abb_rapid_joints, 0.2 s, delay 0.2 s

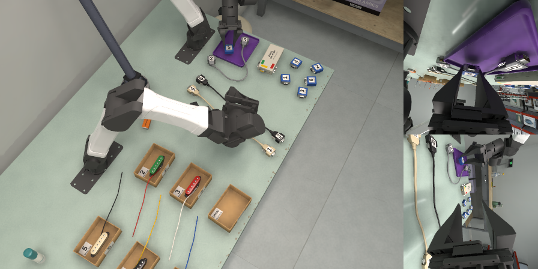R joints 31 27 94 18 24 43, 343 69 955, -24 92 -31, -10 30 95, 46. L joints -48 -25 147 70 53 -107, 187 337 833, 34 -52 -78, 83 56 -2, 32. Camera 644 -543 1961, -27 39 -88, 85 53 -2
T_ROB_R: MoveAbsJ [31.4,27.2,93.9,17.9,24.3,42.7], vmax, fine, tool0;
T_ROB_R: g_MoveTo 46.2;
T_ROB_L: MoveAbsJ [-47.5,-25.4,147.0,69.7,53.1,-106.6], vmax, fine, tool0;
T_ROB_L: g_MoveTo 32.0;

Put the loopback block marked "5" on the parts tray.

T_ROB_L: MoveAbsJ [-46.8,-24.3,149.5,65.1,53.0,-105.7], vmax, fine, tool0;
T_ROB_L: g_MoveTo 22.0;
